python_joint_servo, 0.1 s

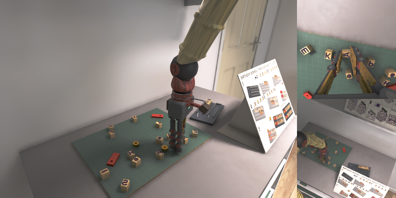R joints 13 24 34 93 0 28 -17, 561 -125 39, 0 0 -100, -7 100 0, 24. Torso joints 244. Base. Camera 307 345 445, 59 -70 -40, -77 -64 -1
arm.servo_j([0.232, 0.425, 0.592, 1.622, -0.007, 0.496, -0.297])
arm.gripper.move(0.024)
torso.move(0.244)
base.move(0.000, 0.000, 0.000)

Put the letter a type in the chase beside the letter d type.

arm.servo_j([0.232, 0.421, 0.590, 1.624, -0.007, 0.499, -0.297])
arm.gripper.move(0.020)
